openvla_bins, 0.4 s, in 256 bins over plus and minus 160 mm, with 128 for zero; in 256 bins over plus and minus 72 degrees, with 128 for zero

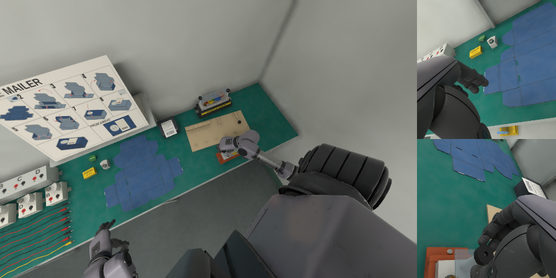R 98 73 854, 1 36 93, -99 -10 5, 26, tips 16 26 124, 22 67 125, 5 68 126, -12 41 58, -27 39 53. L -397 417 614, 0 36 93, 74 62 -24, 96, tips 15 12 123, 26 -105 124, 5 -106 125, -16 -106 122, -40 -102 103. Base. Camera 1729, 0 -36 -93

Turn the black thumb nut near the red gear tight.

129 129 127 127 95 43 68 128 129 128 128 128 128 128 126 127 128 128 132 128 127 131 128 128 128 128 128 128 255 128 128 128 128 128 128 128 128 128 128 128 128 128 128 128 128 128 128
